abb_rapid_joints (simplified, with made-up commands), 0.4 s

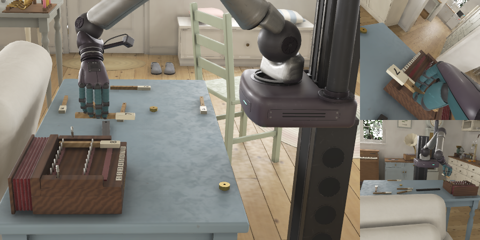R joints -18 49 -32 86 -117 -81 43, 533 94 935, -2 6 -100, -18 98 7, 7, tips 15 36 124, 21 59 126, 5 57 125, -13 54 122, -27 54 109. Torso joints 694. Base. Camera 397 1419 1431, -5 -93 -36, -100 4 2
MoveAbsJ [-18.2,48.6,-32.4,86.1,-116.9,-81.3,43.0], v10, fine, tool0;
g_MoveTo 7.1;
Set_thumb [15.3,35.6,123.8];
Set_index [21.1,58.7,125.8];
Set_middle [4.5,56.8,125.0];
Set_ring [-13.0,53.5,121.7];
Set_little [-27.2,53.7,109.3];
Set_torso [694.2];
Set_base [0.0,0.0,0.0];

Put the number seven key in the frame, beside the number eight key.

MoveAbsJ [-21.8,55.9,-28.9,77.2,-112.7,-77.3,48.9], v300, fine, tool0;
g_MoveTo 0.0;
Set_thumb [14.8,51.4,118.0];
Set_index [20.3,48.1,122.5];
Set_middle [4.7,54.2,123.9];
Set_ring [-12.5,50.9,120.6];
Set_little [-27.2,53.6,109.3];
